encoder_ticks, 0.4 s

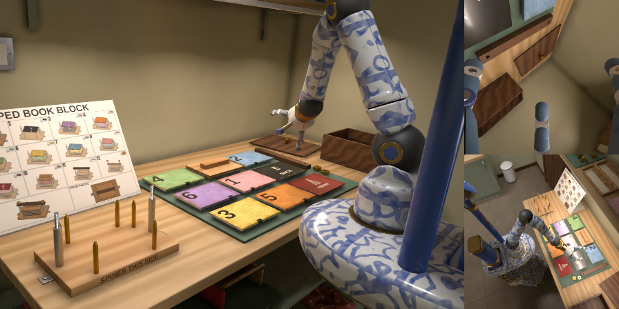R joints -4 26 -31 129 28 -33 -10, 530 -302 197, 60 -67 -44, 41 -22 89, 112, tips 0 -87 146, 78 45 143, -13 8 147. Torso joints 523. Base. Camera -238 864 508, 64 -70 -31, -72 -69 8
1997,2348,1696,3521,2365,1667,1937,112,0,-87,146,78,45,143,-13,8,147,523,0,0,2048

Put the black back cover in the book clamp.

1997,2361,1691,3499,2374,1710,1921,112,0,-86,146,78,45,143,-13,8,147,523,0,0,2048
